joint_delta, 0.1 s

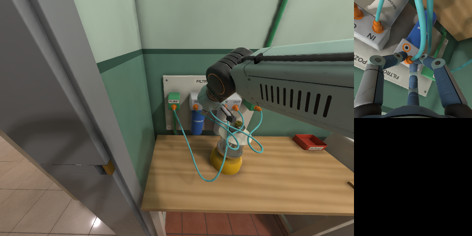R joints -22 -12 98 -32 40 -60, 547 109 287, 73 -2 -69, -7 99 -10, 10, tips 0 -21 146, 5 4 145, -8 6 147. Torso joints 21. Base. Camera 111 213 523, 82 3 -57, 4 -100 0

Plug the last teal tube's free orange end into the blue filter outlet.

R508501512500486501490t500512494i494491494m502491497 B500500500
